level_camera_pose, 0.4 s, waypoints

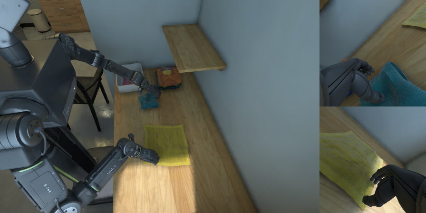R -40 826 303, 0 100 0, 100 0 1, 40, tips 13 13 105, 18 66 105, 3 65 105, -10 66 102, -23 68 92. L -32 824 735, 0 100 0, -99 0 -17, 57, tips 12 -6 105, 18 -75 105, 3 -75 105, -10 -75 102, -23 -77 91. Base. Camera 864, 1 78 62, 100 -2 0
R490707326500600500600500501040t500500500i500500500m500500500r500500500l500500500 L492706434500600500401500483057t500500500i500500500m500500500r500500500l500500500 B500500500

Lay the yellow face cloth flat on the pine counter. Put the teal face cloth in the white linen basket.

R490707326500600499600500501040m500501499 L492699434500600500401500483057t501501500m500499500
